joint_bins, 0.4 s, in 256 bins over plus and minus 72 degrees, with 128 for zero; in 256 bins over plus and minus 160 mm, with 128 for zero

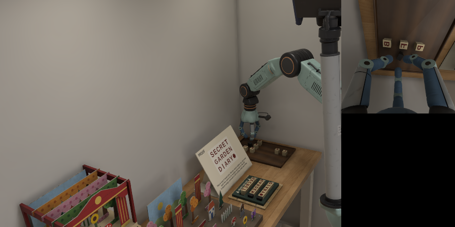R joints -4 51 71 0 51 -92, 605 49 61, 0 1 -100, -11 99 1, 28, tips 0 -22 147, 18 11 146, -19 11 147. Torso joints 287. Base. Camera -822 1017 943, 86 -33 -39, -40 -91 -10

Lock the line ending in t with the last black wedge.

128 129 128 128 127 126 50 128 128 128 128 128 128 128 128 128 128 128 128 128
